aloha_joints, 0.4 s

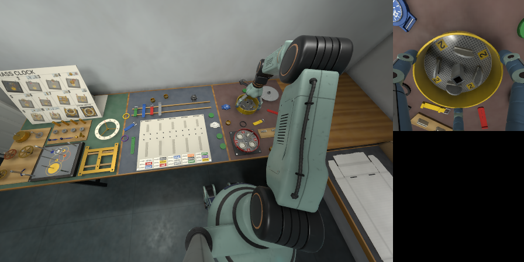R joints 18 48 80 3 45 55, 548 -185 840, 1 0 -100, 25 -97 0, 134, tips 0 -76 147, 65 37 147, -65 37 147. Torso joints 280. Base. Head -6 63. Camera 35 203 1510, 45 -5 -89, -11 -99 0
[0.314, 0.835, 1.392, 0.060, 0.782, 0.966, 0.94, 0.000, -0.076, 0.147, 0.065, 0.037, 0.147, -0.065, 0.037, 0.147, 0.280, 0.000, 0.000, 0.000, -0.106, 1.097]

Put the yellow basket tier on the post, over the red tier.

[0.314, 0.822, 1.401, 0.059, 0.786, 0.967, 0.84, 0.000, -0.062, 0.150, 0.047, 0.027, 0.151, -0.047, 0.027, 0.151, 0.280, 0.000, 0.000, 0.000, -0.105, 1.097]
